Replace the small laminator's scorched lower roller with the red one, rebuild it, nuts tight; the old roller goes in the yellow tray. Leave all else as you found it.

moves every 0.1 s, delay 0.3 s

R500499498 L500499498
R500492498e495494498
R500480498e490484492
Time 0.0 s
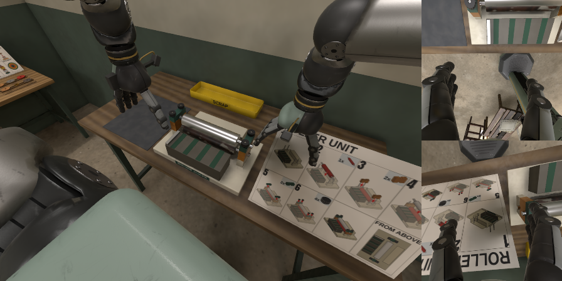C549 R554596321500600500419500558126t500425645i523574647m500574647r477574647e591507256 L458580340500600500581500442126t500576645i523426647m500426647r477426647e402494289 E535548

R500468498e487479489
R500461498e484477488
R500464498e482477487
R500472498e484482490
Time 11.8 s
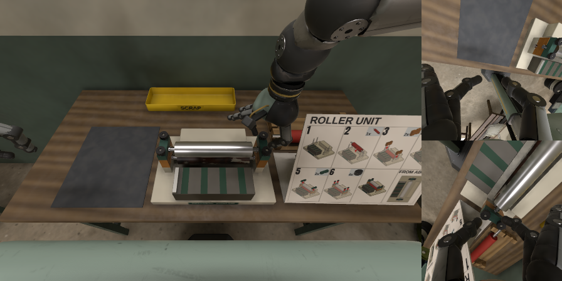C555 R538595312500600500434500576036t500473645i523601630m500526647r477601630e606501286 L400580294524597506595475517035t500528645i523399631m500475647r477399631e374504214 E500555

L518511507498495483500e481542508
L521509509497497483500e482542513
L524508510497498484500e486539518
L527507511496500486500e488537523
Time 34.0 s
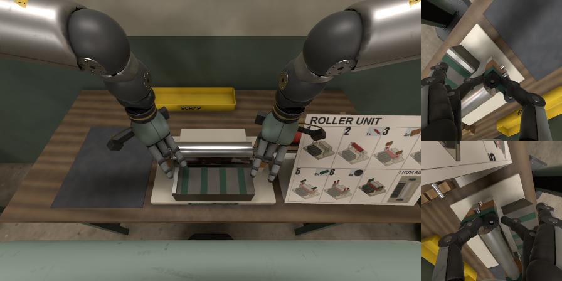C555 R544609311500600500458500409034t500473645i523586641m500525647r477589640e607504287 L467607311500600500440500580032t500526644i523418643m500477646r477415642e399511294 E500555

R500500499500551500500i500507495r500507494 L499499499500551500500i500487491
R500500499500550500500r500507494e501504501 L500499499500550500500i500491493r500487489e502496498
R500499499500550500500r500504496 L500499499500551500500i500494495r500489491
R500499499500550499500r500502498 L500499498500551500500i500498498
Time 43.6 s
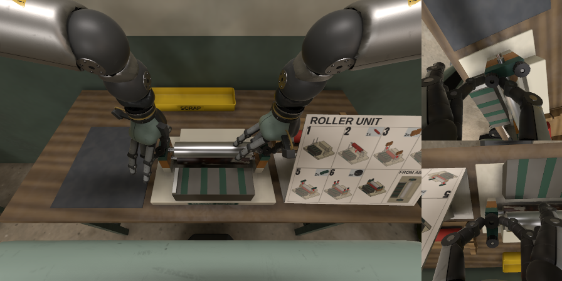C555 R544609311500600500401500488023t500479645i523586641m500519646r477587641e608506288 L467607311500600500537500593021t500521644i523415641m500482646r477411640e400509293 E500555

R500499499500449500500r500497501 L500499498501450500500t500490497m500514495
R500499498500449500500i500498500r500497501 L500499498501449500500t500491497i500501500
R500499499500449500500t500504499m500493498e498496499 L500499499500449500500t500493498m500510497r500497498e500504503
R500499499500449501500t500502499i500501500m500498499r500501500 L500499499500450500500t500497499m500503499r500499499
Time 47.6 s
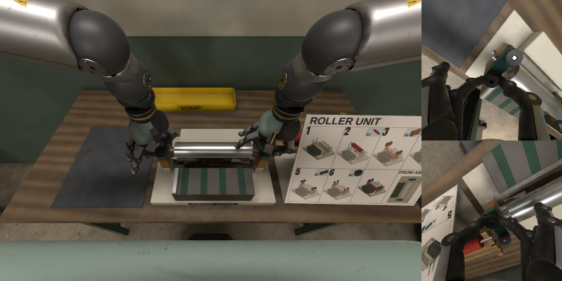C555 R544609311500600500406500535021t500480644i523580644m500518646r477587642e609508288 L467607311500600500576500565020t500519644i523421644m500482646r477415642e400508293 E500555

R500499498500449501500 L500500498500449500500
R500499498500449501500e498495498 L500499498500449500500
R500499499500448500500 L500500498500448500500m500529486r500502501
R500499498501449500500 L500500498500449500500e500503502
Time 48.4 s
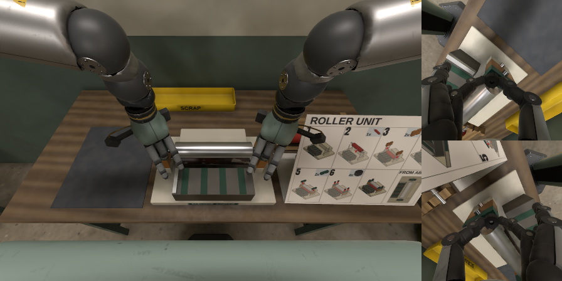C555 R544609311500600500463500407021t500480644i523578645m500518646r477587641e608504286 L468607311500600500436500577020t500520644i523422645m500483646r477417643e400511294 E500555

R500496499500480501500 L501497498500480500500
R501496499 L501496498
hold
hold
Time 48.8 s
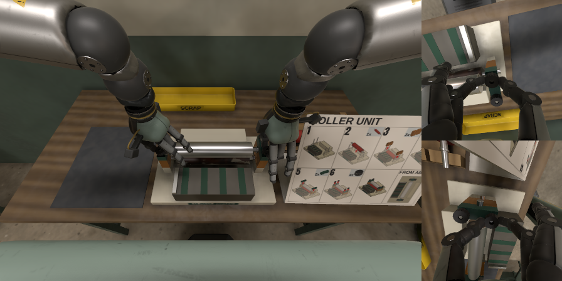C555 R544608311500600500525500403021t500480644i523578645m500518646r477587641e607503286 L467607311500600500403500524020t500520644i523422645m500482646r477417643e399513295 E500555

hold
R499489498e497492495 L501488499e501490495
R498479497 L499479499500504500500e501480487
R492482494501501500500 L491482502501513500500e497481484
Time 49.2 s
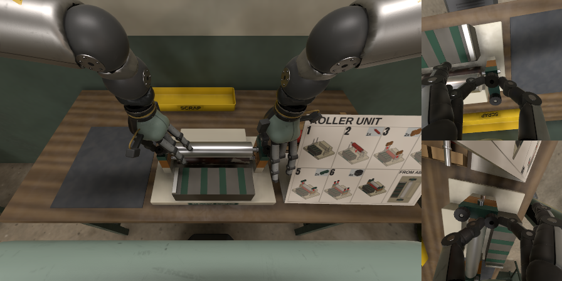C555 R544607311500600500526500403021t500480644i523578645m500518646r477587641e608503285 L467606311500600500403500522020t500520644i523422645m500483646r477417643e399512294 E500555

R483491491500503500500 L482492507500524500500e492490486
R471498487500505499500 L473501513499535500500e487497486
R462502484500507499500 L466506517500544500500e483503486
R458503480500507500500 L462506518500549500500e481506487
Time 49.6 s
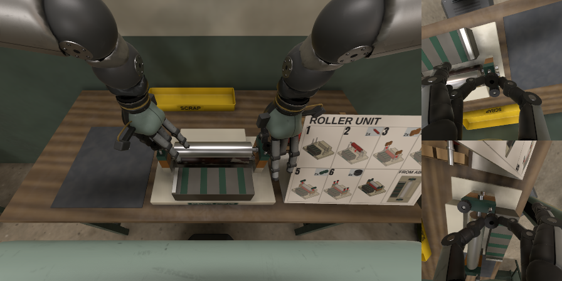C555 R541601310500600501525501403021t500480644i523578645m500518646r477587641e606499283 L465600312500600500407500536020t500520644i523422645m500482646r477417643e398507290 E500555

R457502478500507500500 L462506516500549500500e483507489
R456502477500508500500 L463515514500547500500e484511492
R455503477500508501500 L463527513501543501500
R458505479500508501500 L469538509501530501500e484528504
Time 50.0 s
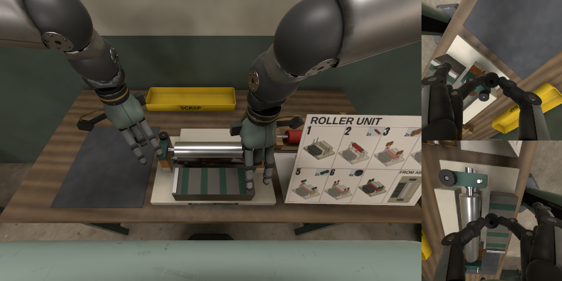C555 R525602302500600501515500401021t500480644i523578645m500518646r477587641e594496288 L451602320500600499448501585020t500520644i523422645m500482646r477417643e391507283 E500555

R462508482500507500500 L478546504500515501500e486534509
R471517486500505500500 L485551500500505501500e488536510
R483528491500503501500 L489550498501501500500e489539508
R494532495 L493544498e493537508
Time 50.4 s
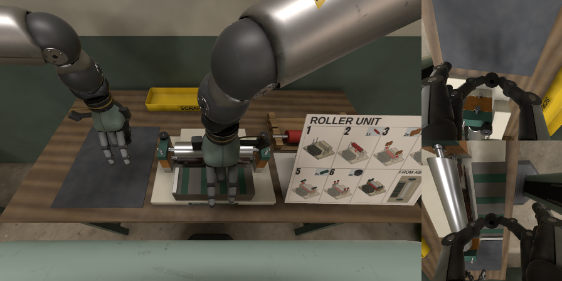C555 R506604293500600501503501400021t500480644i523578645m500518646r477587641e575495295 L436616326500600499498501600020t500520644i523422645m500482646r477417643e383515282 E500555

R500530498 L498535499e494532506
R501523499 L501526498e498524506
R501516499 L501517498e500514504
R501509498 L501508499
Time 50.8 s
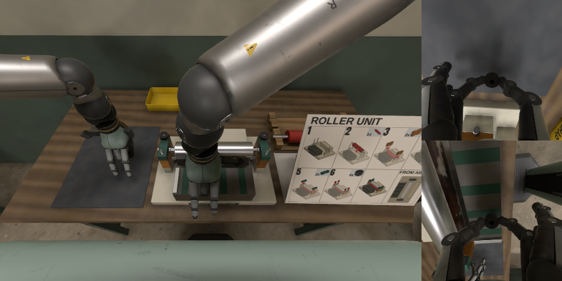C555 R499616290500600500499500400021t500480644i523578645m500518646r477587641e561500300 L431637326500600499501501600020t500520644i523422645m500482646r477417643e379531285 E500555

L501502499
hold
hold
Rt500518493m500472488 Lt500482492m500526488r500501500
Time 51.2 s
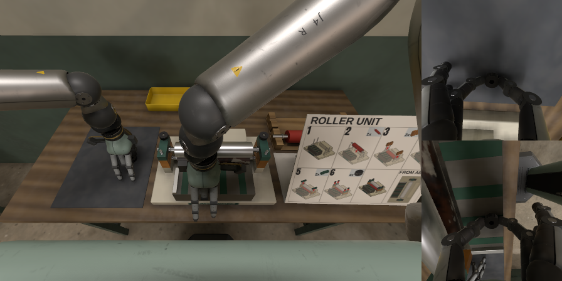C555 R499622290500600500499500400021t500480644i523578645m500518646r477587641e558505304 L431643326500600500501500600019t500520644i523422645m500482646r477417643e378538287 E500555

Rt500508497m500487495r500501500 Lt500492497m500513496
Rt500499500m500499500 Lt500501500m500501500r500499500
Rm500501500 Lm500499500r500499500
Lt500501500
Rt500499500r500498501 Lt500501500
Rt500498500m500501500 Lt500502500m500499500
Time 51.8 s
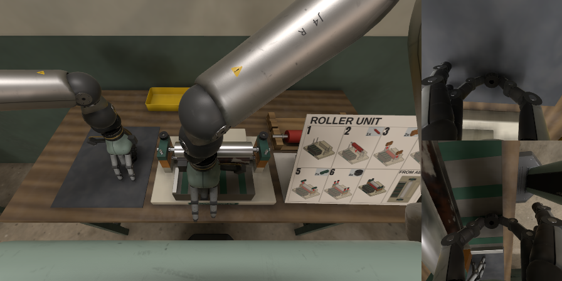C555 R498622290500600500499500400022t500479644i523578645m500519646r477587641e558505304 L431643326500600500501500600021t500520644i523422645m500481646r477418643e378538287 E500555

Rt500494500i500504498m500506500r500501499 Lt500506500i500496498m500495500r500497498
Rt500492500i500513493m500508500r500510494 Lt500509500i500487493m500492500r500490494
Rt500491500i500514492m500509500r500513491 Lt500510501i500484491m500491501r500485490
Rt500493500i500514492r500513491 Lt500509501i500484490m500492501r500486490
Rt500494500i500512492m500501500r500508493 Lt500507501i500487491m500494501r500491492
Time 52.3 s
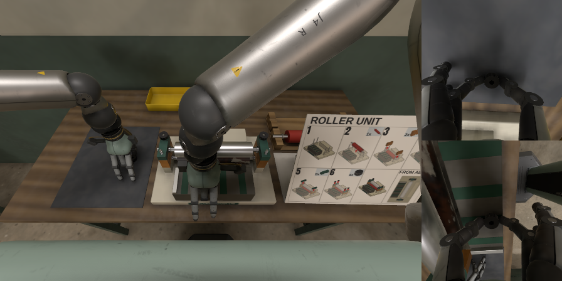C555 R499622290500600500499500400027t500477644i523579645m500521646r477586642e558505304 L431643326500600500501500600025t500522644i523421645m500479646r477417643e378538287 E500555

Ri500510492r500505496 Li500490492r500493494
Rt500501500m500498500r500504496 Lt500499500i500495495m500503500
Rt500503500i500503497r500503497 Lt500490498i500500499m500514497r500497498
Ri500502498r500504496 Lt500482495i500504503m500525492r500502502
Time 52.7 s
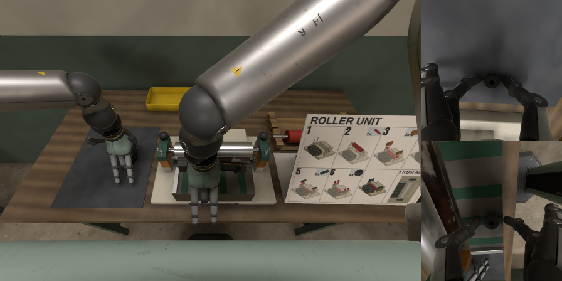C555 R499622290500600500499500400043t500468644i523596635m500529646r477599632e558505304 L431643326500600500501500600041t500531645i523403634m500472646r477403634e378538287 E500555

Lt500479494i500506505m500529489r500507506
Rt500502501r500504496 Lt500504502i500497498m500490503r500498498
Rt500502501i500505496 Lt500507502m500486504r500496496
Rt500502501 Lt500508503m500484504r500496496
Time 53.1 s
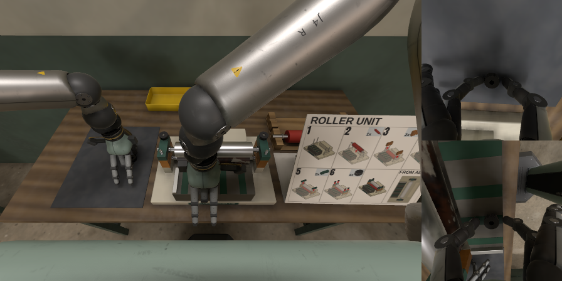C555 R499622290500600500499500400041t500469644i523598633m500527646r477599633e558505304 L431644326500600500501500600024t500525643i523400631m500483644r477400631e378538287 E500555

Lt500507502m500491502r500496496
Rt500502500 Lt500504501m500494501
Ri500502498r500504496 Lr500496496
R501500499 Lt500502500
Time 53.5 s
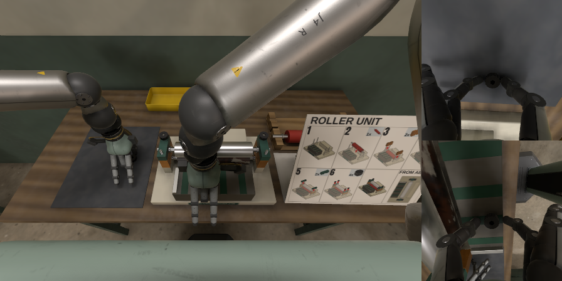C555 R499622290500600501499501400040t500470645i523600632m500527646r477598633e558505304 L431643326500600500501500600035t500527645i523398629m500475646r477402633e378538287 E500555

hold
Ri500502498
Rr500504496
R501499499t500501499i500503497 Lt500501500r500496496
L500499499m500498500
R501496499 L501496499
R501491499t500501500i500502498r500505496 L501491499t500499500m500499500
R502482500500502500500m500498500 L502482499m500502500
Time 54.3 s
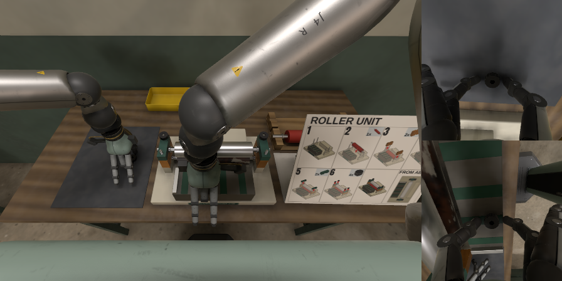C555 R499622290500600500499500400038t500472645i523601631m500527646r477598633e558505304 L431643326500600500501500600040t500530645i523397629m500472647r477403634e378538287 E500555

R503474501500504500500t500505499i500501499m500492498r500503497 L503472499r500496497
R507469503500510500500t500500501i500503498m500499500r500503497 L506462499
R511468506500518500500i500504496 L509455499t500499500r500495495
R517471511500528500500t500498500i500503497e527488489 L512451500500503501500t500498499m500503499e507474498
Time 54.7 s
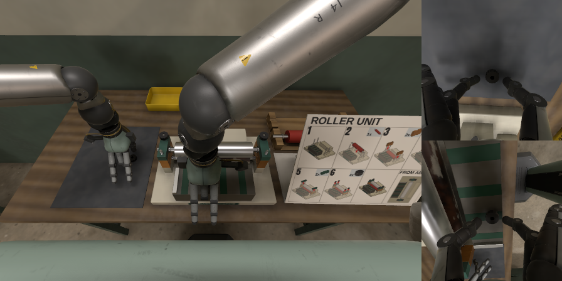C555 R499617290500600500497500400036t500473645i523600632m500527646r477600631e560503302 L432638326500600500501500600041t500530645i523397629m500471647r477403634e378536286 E500555

R522477515500538500500t500499500e530493490 L516449500500506501500t500494499i500502501m500508498r500498498e513464499
R526485519500545500500e531501495 L522453500499512500500t500499500i500501500m500501500r500496496e518463501
R529492521500551500500e531506497 L527458500499520500500i500499499r500496496e523462502
R531496522500554499500r500504496e530508498 L533467500499530500500m500497501e528464506
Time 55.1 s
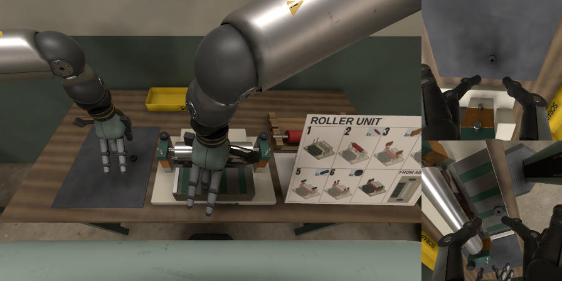C555 R504604295500600500465500406035t500473645i523603629m500525646r477599632e571497297 L435619326500600501504499600037t500528645i523397629m500473646r477401633e379528284 E500555

R531497522500554499500e529510498 L537475499499539500500e530472510
R530497522500553500500e528510497 L540483500500543500500e530481514
R530498522500554500500e526510497 L540490500500545500500r500496496e530485515
R530498522501554499500e524510496 L534495499500540500500e527489513
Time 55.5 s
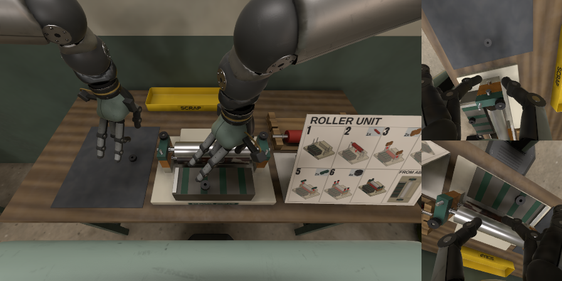C555 R517600304500600500409500458036t500473645i523603629m500526646r477599632e584498295 L448602325500600500539500592035t500527645i523397628m500474647r477402633e388511284 E500555

R530498523501554499500e522511496 L527496498500533500500
R528498521500551500500e520511496 L518497498500523499500
R526498519500548500500e518509496 L511498499500513499500r500496496
R522498517500542499500e514508497 L505499499500507500500
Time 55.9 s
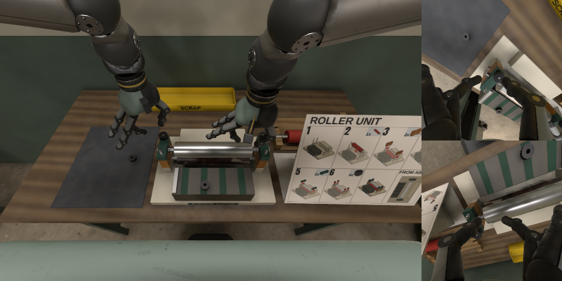C555 R530600314500600500407500537036t500473645i523603629m500526646r477599632e596503293 L463598325499600500586501551036t500527645i523397629m500474647r477402633e400504289 E500555

R517498513500533499500e508503497
R512499509500523499500e503497496
R507498505501514500500e500494495 L499500499r500496496
R503499501501507500500e499496497
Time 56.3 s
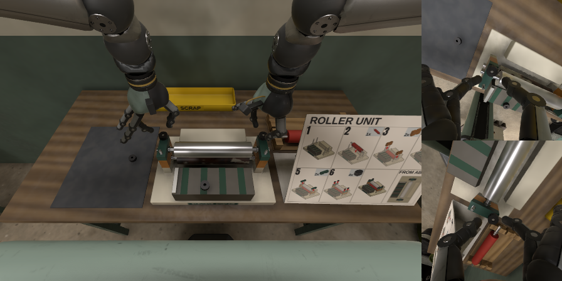C555 R541599323500600499452501588036t500473645i523603629m500526646r477599632e605507291 L467597325499600500594501534036t500527645i523397629m500474647r477402633e405502291 E500555

R501499499
hold
Lr500496496
hold
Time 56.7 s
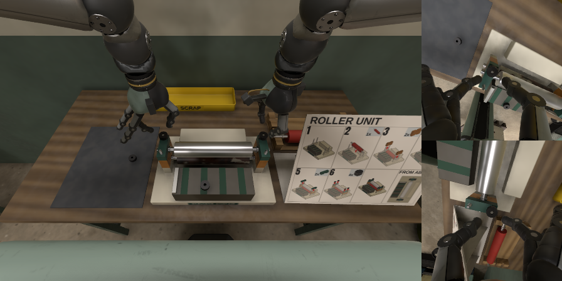C555 R544599325500600499470500595036t500473645i523603629m500526646r477599632e606505288 L467598325499600500594500534036t500527645i523397629m500474647r477402634e405502291 E500555

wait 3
R500508499 L500507499r500496497
R500516499 L501516498
R500518500 L501518499
R501516500t500502500m500499501r500503497 L500515499t500498500m500502500r500496496
R501514499t500505500m500496501 L500513498t500495500m500505500
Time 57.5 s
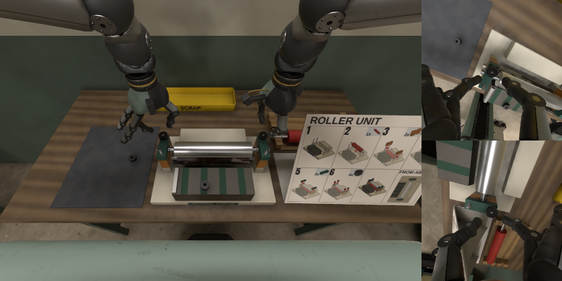C555 R544600325500600500469500595036t500473645i523603629m500526646r477599632e606506289 L467599325499600500594500534036t500527645i523397629m500474647r477403634e405503292 E500555

R500511498t500506500m500492500 L500511498m500509500
R499506498m500494500 L500506498t500495500m500505500
Rt500505500m500494500 Lt500495500m500505500
R500499499t500505500m500495500 Lt500495500m500501500
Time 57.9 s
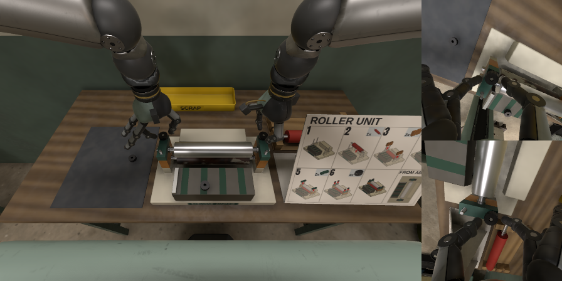C555 R544608325500600500469500595034t500474645i523603629m500525647r477599632e606510292 L468606325499600500594501534033t500526645i523397629m500476647r477401632e405506294 E500555

Rt500513495i500497502m500480492r500502498 Lt500499500m500502500
Rt500525488i500494505m500462478r500499500 Lt500487495i500504503m500521491r500498498
Rt500529484i500494505m500457472r500496503 Lt500476488i500506505m500537479r500501500
R500499499500499500500t500525488i500494505m500463478r500495504 L499499499500499499500t500472485i500506505m500541474r500504503
R500498499500494500500t500523489i500494505m500465480r500496503 L500499499500494499500t500474487i500506505m500539477r500505504
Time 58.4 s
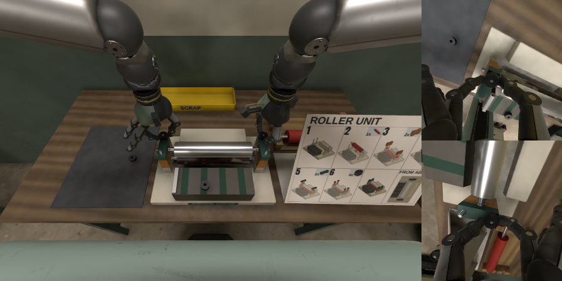C555 R544609325500600500469500595022t500479645i523602629m500518647r477598633e606510293 L468608325499600500594500534023t500521645i523397629m500480647r477402633e405507295 E500555

R500498499500488500500i500493505 L500499499500488500500t500473487i500506505m500539477r500503503
R500498499500483500500i500493504r500498501e496495500 L500499499500483500500i500507505m500540476r500502501
R500498499500478500500i500493504 L500499499500478500500t500473486i500507504m500541475r500502501
R500499499500473500500i500493504r500498501 L500499499501473500500i500507504r500504502
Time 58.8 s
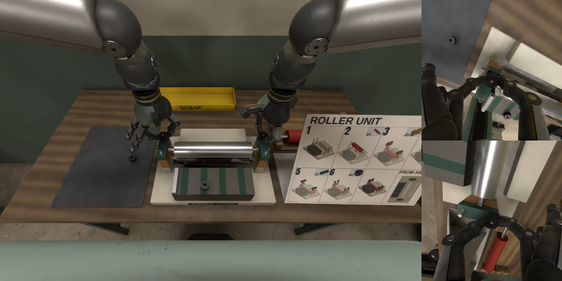C555 R544610325500600499466500594019t500481644i523595635m500517646r477591638e606511292 L468608325500600500593500538019t500519644i523403634m500483646r477408638e405508295 E500555

R500498499500469500500i500493504r500496502 L500499499501470500500i500507504r500505503e500502501
R499498499500466500500i500493504r500495503 L500499499500466500500i500507504m500541476r500506503
R499499499500465500500i500493503r500495503e495494499 L500499499500464500500i500507504r500505503
R500498499500464500500r500495502 L499499498500463500500i500506503m500541475r500504502
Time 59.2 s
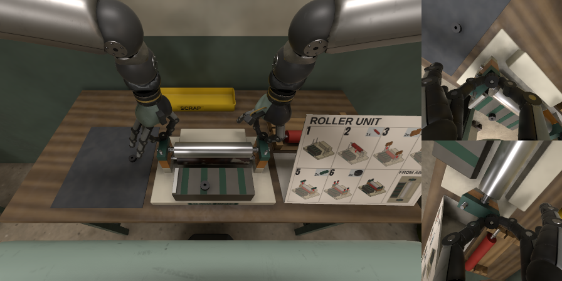C555 R544610325500600499437500578019t500481644i523587640m500517646r477589640e605509292 L468608325500600500576500566019t500519644i523412640m500483646r477411640e404509296 E500555

R500498499500466500500 L499499498501466500500i500505502r500504502
R500499499500479500500 L500499498500479500500
R500498499500492500500r500496502 L500499498500493500500
Lt500472486r500502501
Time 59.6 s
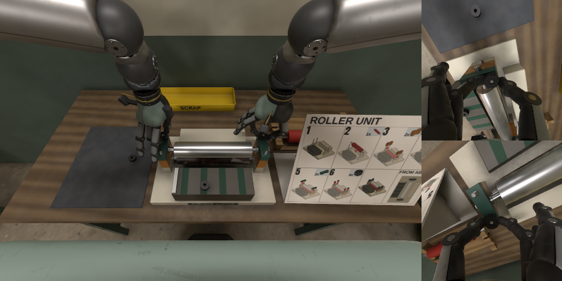C555 R544609325500600500407501536019t500481644i523578644m500517646r477583643e604507291 L468608325500600500532500595019t500519644i523419644m500483646r477417643e404511297 E500555

hold
R500499499501498500500 L499499498500497500500
R500499499501482500500e497495499 L500499498500482500500e501500501
R500498499500465500500 L500499498501466500500
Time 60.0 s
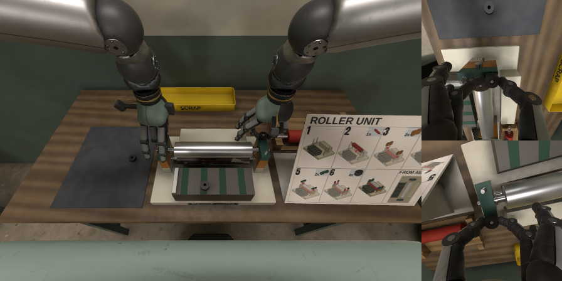C555 R544610325500600499401501517019t500480644i523578645m500517646r477579645e604506291 L468608325500600500513500599019t500519644i523423645m500483646r477420644e403511297 E500555

R499498499500458500500 L500499498501458500500
R500498499500455500500 L500499498500456500500
R500498499500455501500e501502501 L500499498500456500500e500503501
R500498498500456501500t500518492m500472486 L500499498501455500500t500479491m500532484e503493498
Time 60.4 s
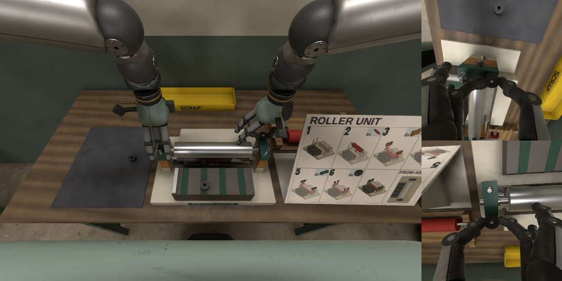C555 R544610325500600500400500491019t500481644i523578645m500518646r477577645e603505291 L468608325500600500487500599019t500520644i523423645m500483646r477421645e403512297 E500555

R500498498501457500500t500506498m500490497 L500498498501456500500t500493497m500512496e503493498
R500498499501459500500t500499500m500500501 L500498498500460500500t500501500m500500501
R499498499500475500500m500501500 L500499498500475500500m500499500
R500499499500495500500t500499500 L500499498500494500500
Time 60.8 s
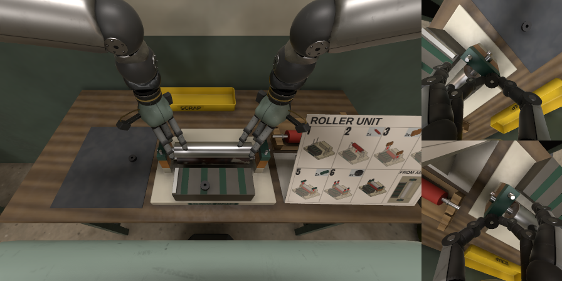C555 R544609325500600500428500431020t500481644i523578645m500518646r477577645e603505290 L468608325500600500428500569019t500520644i523423645m500483646r477421645e403512297 E500555

R500500498500521500500m500500499 L500499498500521500500t500500499m500499499
R500500498500542500500t500497500i500503499m500503499r500503499 L500499498500543500500t500502499m500498499e504494498
R500499499500551499500t500493500i500510495m500506499r500510495 L500499499500552500500t500505500i500492496m500493500r500492496
R501499499500553499500t500493500i500514493m500507500r500514492 L500499499500553500500t500506500i500486492m500493500r500486492
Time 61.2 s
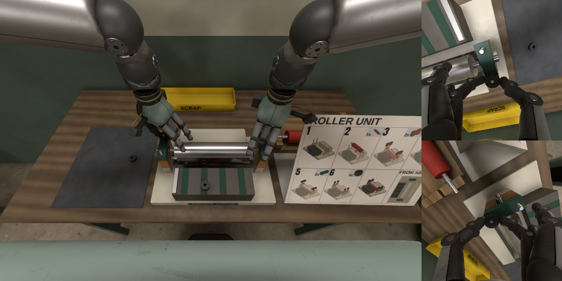C555 R544609325500600500458500409024t500478645i523578645m500520647r477577645e602503290 L468608325500600499408500538024t500522645i523423645m500481646r477421645e403513297 E500555

R500499499500553500500t500495500i500514492m500504500r500517489e502507504 L500499499500552500500t500505501i500486492r500483489e505493498
R500500499500553500500t500499500i500513491r500515489 L500500499500553500500t500502501i500487492m500498501r500485489
R500500499500553500500i500511492r500511492e501506504 L500499499500553500500i500490494r500489492
R500499499500553500500i500509493r500507495 L500499499500553500500i500492494r500493494
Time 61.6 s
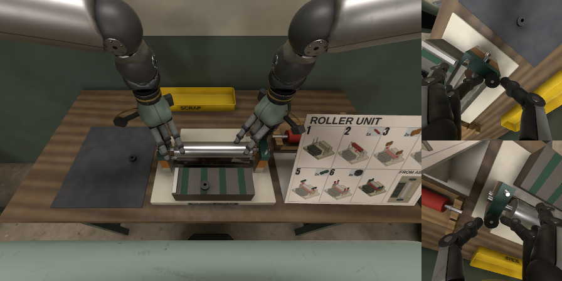C555 R544609325501600500409501459034t500473645i523586641m500525646r477585642e604507291 L468608325500600500455500589032t500526644i523416642m500476646r477415642e404510296 E500555

R499499499500553500500 L499499499500553500500i500493495e505492497
R500500499500553499500t500501500m500499500r500501499 L499500499500553500500t500498500m500502500r500498498
R500499499500554499500t500505500m500496500e501506503 L500499499500554500500t500494500m500506500
R500499499500550500500r500502498 L500499498500550500500
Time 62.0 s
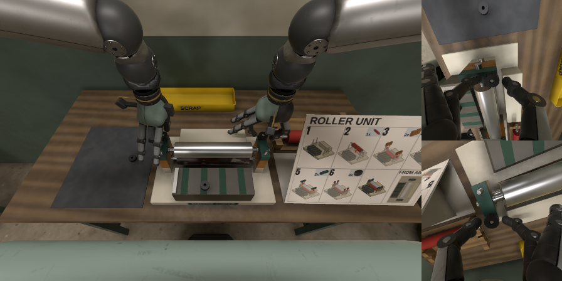C555 R544609325500600500407500537037t500472645i523601631m500526646r477601630e605510292 L468608325500600500533500594037t500528645i523401633m500474647r477399631e405507295 E500555

R500499499500531500500t500505500m500496500 L500499499500531500500t500494500m500506500
R500499499500510500500t500504500m500496500 L500499499t500495499m500507498r500500501
R500499499t500504499m500494499r500502498 L500499499500501500500t500489496i500501500m500517494r500504504
Rt500513495i500498501m500480492r500499500 Lt500499500i500497497m500501500r500500501
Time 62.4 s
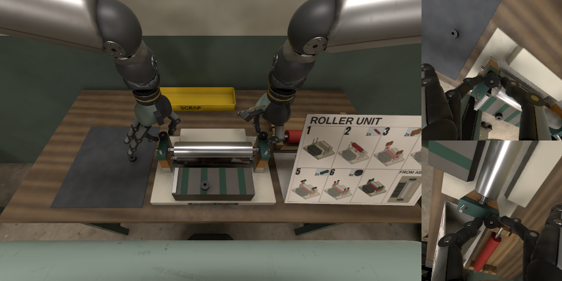C555 R544609325500600500461500592031t500475645i523602630m500524646r477601631e607512293 L468608325500600500590500543029t500524645i523400631m500478647r477398629e407504294 E500555

R500499499500496500500t500522491i500495504m500468485r500496503 L500499499500496500500
R500499499500478500500t500516494i500492506m500477490r500493505e497496500 L500499499500477500500i500496496r500498498e501501502
R500499499500458501500t500516494i500493505r500495504 L500499498500457500500t500499500i500496496
R500499498500448501500t500514495i500496503m500480492r500497502e496493498 L500500498501448500500r500498498
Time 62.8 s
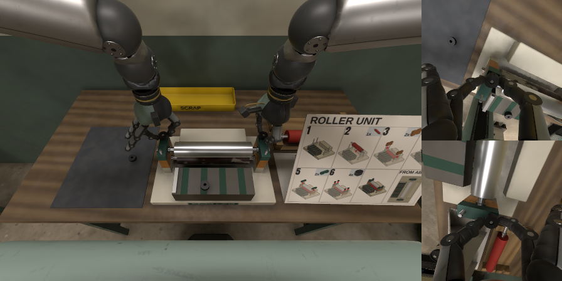C555 R544609325500600500469500595022t500479644i523601631m500518646r477599632e607513293 L468608325500600500594500534022t500521645i523402633m500482646r477399631e407504294 E500555

R500499498500446500500m500481493 L500500499501447500500
R500499499501447500500t500513496i500501499m500482493r500499501 L500499499500447500500t500498499i500496496m500502499r500497497e498507504
R500499499500446500500t500512496m500483493r500497502 L500499499500446500500t500497499
R500499498500446500500t500511497m500484494e495492498 L500500499500447500500
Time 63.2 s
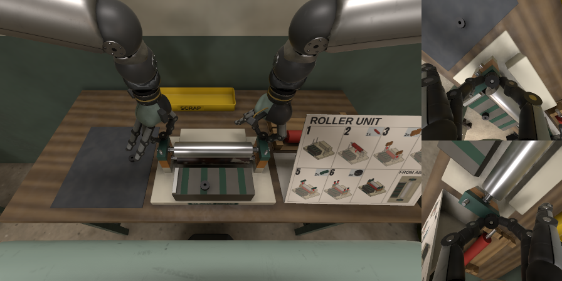C555 R544609325500600499425500566020t500480644i523588641m500517645r477590639e606511293 L468608325500600500563500578025t500522645i523401632m500480647r477400631e406506294 E500555

R500499498500447501500t500510497m500485495r500498501 L499500499500447500500m500502499
R500499499500447501500t500509497m500486495e496493498 L499499498501447500500i500496496e499505503
R500499499500446500500t500507498i500503498m500490497 L500499498501446500500t500499499m500500499
R500499498501447500500t500502499i500501499m500496499 L500499498500447500500t500503499m500496499
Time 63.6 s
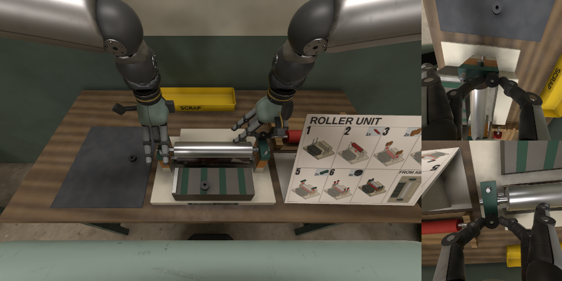C555 R544609325500600500400500492021t500480644i523585642m500518646r477588641e604508292 L468608325500600500489500599024t500522645i523401633m500480647r477399631e404509296 E500555

R500499498501450500500t500499500i500501500m500500499e495494498 L500500498500450500500t500505499i500496496m500494499e499506503
R500499499500469500500m500501500 L501499499500469500500t500505499m500494500
R500499499500492500500t500499500 L500499499500492500500t500504500m500497501
R499500499500521500500t500499500m500501500 L500499499500521500500i500496496
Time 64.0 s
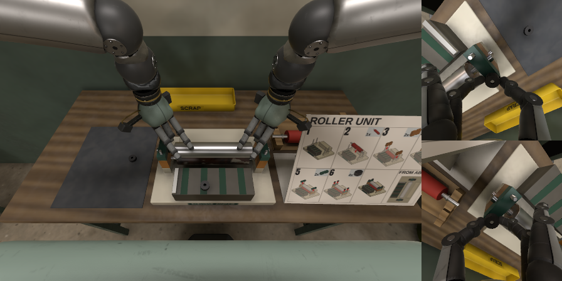C555 R544609325500600500437500423022t500480644i523584643m500519646r477587641e603505290 L468608325500600500420500560026t500523645i523402633m500479646r477399631e403512297 E500555

R499500499500543500500t500497500i500503498m500503500r500502499e502506503 L500500499500543500500t500501501
R500499499500552500500t500494500i500508495m500505500r500506496 L500499499500552500500
R500499499500552500500t500494500i500511493r500510493 L500499498500552500500e504492498
R500499499500552500500t500496500i500510493r500509493 L500499498500553500500i500496496
